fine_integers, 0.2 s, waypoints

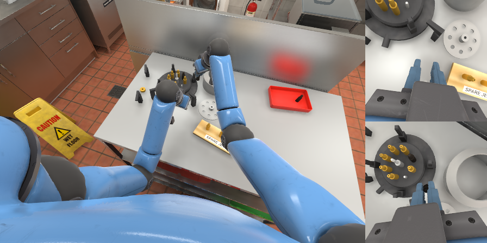R 710 62 1051, 38 29 -87, 60 -80 0, 11. L 531 109 1019, 47 -10 -88, -22 -98 0, 24. Base. Camera 97 14 1606, 50 11 -86, 21 -98 0
71016,6168,105058,-27433,-9228,-7072,1077,53145,10909,101853,29748,-3270,7671,2380,0,0,0

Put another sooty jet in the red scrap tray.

71558,638,104846,-28063,-7902,-7228,0,51489,6213,101421,29281,-4849,7551,2380,7,13,2
